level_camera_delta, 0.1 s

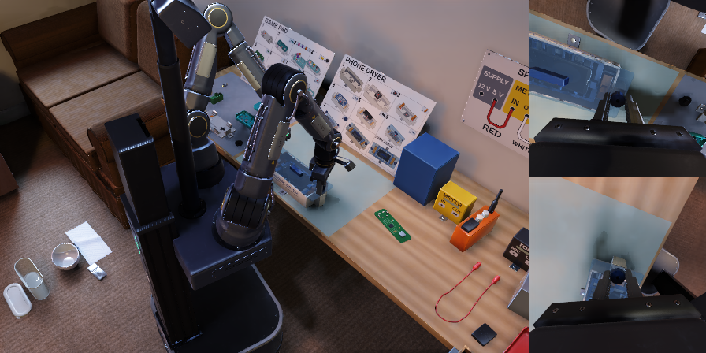R 188 1151 1084, 0 100 0, -43 0 -90, 25. L 31 1151 1268, 0 100 0, -82 0 57, 25. Base. Camera 2010, 0 71 70, 100 0 0

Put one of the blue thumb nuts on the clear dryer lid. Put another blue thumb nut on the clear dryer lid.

R500501500500554500475 L499500501500549500475
